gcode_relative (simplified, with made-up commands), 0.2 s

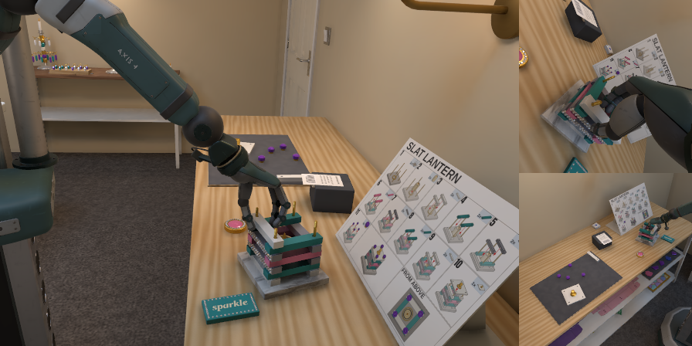R 236 595 124, 25 2 -97, -2 100 1, 35, tips 15 22 124, 21 71 125, 4 71 125. Base. Camera 899 277 545, -84 38 -39, 40 92 5

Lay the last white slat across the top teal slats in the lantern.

G91 G1 X0.0 Y0.0 Z0.0 A0.0 B0.0 C0.0 S35.6
M100 (thumb) -0.1 1.0 0.0
